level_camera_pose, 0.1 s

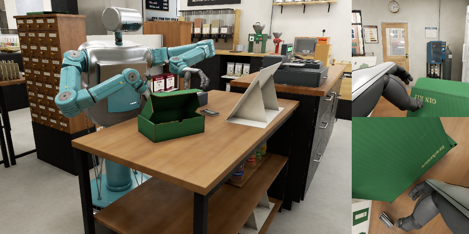R -33 326 1262, 86 20 47, -9 97 -24, 63, tips 15 8 124, 21 86 125, 4 86 125. L 83 237 1177, -1 64 -77, -88 35 31, 54, tips 15 -13 125, 21 -82 125, 4 -82 125. Base. Camera 425, 0 30 95, 100 0 0
R492582566586520547491597476063t500500500i500500500m500500500 L521559544499564423412535531054t500500500i500500500m500500500 B500500500

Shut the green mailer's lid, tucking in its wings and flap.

R493582565587520545491597476063m500499501 L520559544496565424414537536054t500500499
